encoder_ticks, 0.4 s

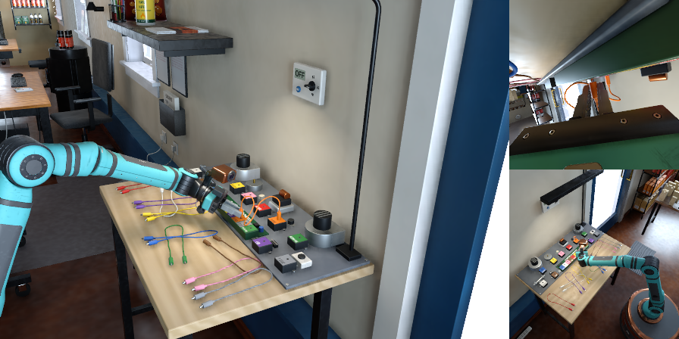R joints 3 21 97 -81 57 109, 905 -235 61, 38 -85 -38, 91 40 0, 13. Camera -128 -1201 802, 70 61 -38, 66 -75 2
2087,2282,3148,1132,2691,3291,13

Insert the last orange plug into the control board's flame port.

2088,2289,3154,1127,2688,3303,0
